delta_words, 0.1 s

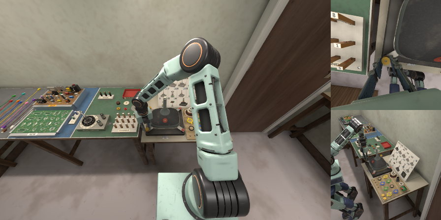R -131 675 415, 0 100 0, 90 0 43, 27. Base. Camera 753, 0 75 66, 100 0 0

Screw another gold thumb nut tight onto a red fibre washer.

R right 0 cw 11 close 4 B500500500
